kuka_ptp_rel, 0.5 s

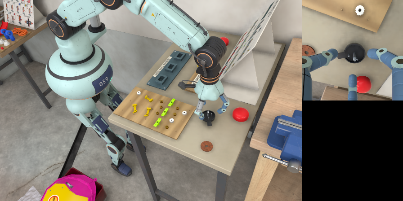R joints 4 50 66 0 57 -81, 619 -49 51, -1 -1 -100, 23 97 -1, 62, tips 0 -39 146, 34 20 146, -34 20 146. Torso joints 287. Base. Camera 820 -603 744, -44 54 -72, 86 49 -16

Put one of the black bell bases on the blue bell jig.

PTP_REL {A1 -0.08, A2 2.56, A3 0.67, A4 0.53, A5 -3.47, A6 -0.75}
GRIP(62.7)
